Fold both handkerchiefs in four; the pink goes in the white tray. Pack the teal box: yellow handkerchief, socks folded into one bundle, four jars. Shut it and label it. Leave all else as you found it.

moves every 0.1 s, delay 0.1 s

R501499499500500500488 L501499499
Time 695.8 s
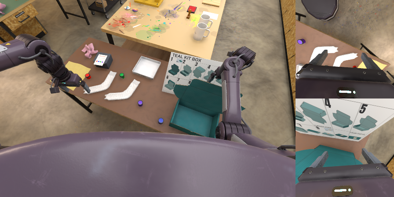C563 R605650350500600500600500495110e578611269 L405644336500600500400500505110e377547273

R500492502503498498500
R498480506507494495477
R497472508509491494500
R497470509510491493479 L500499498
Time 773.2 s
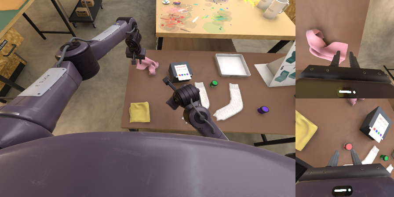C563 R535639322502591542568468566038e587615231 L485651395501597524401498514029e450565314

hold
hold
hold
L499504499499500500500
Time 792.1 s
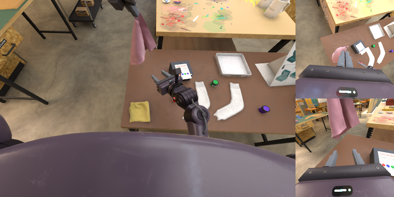C563 R513622348455537581588499548048e546618216 L490569380541583539585482450002e409518301

hold
hold
hold
hold
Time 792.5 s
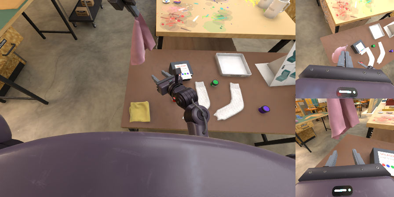C563 R513622348455537581588499548048e546618216 L490569380541583539585482450002e409518301

hold
hold
hold
hold
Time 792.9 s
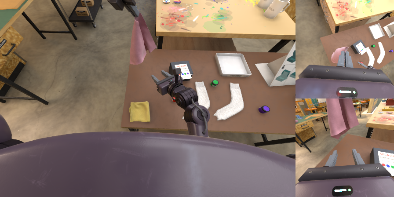C563 R513622348455537581588499548048e546618216 L490569380541583539585482450002e409518301

hold
hold
hold
hold
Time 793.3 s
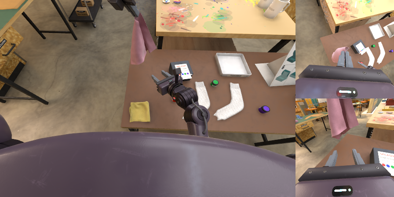C563 R513622348455537581588499548048e546618216 L490569380541583539585482450002e409518301

hold
hold
hold
hold
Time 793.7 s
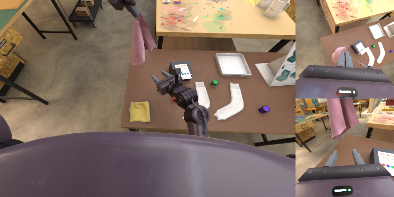C563 R513622348455537581588499548048e546618216 L490569380541583539585482450002e409518301

hold
hold
hold
hold
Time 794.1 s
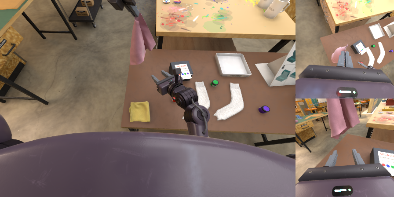C563 R513622348455537581588499548048e546618216 L490569380541583539585482450002e409518301

hold
hold
hold
hold
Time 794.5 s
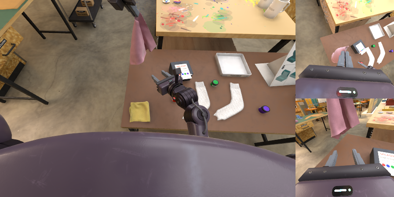C563 R513622348455537581588499548048e546618216 L490569380541583539585482450002e409518301

hold
hold
hold
hold
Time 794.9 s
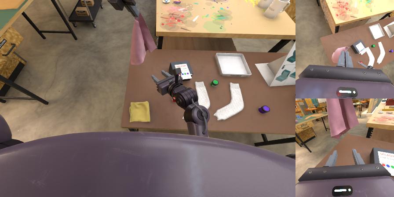C563 R513622348455537581588499548048e546618216 L490569380541583539585482450002e409518301

hold
hold
hold
hold
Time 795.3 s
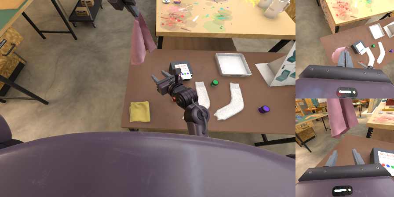C563 R513622348455537581588499548048e546618216 L490569380541583539585482450002e409518301

hold
hold
hold
hold
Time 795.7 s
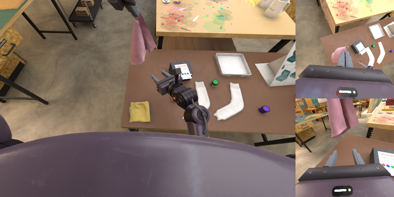C563 R513622348455537581588499548048e546618216 L490569380541583539585482450002e409518301

hold
hold
hold
hold
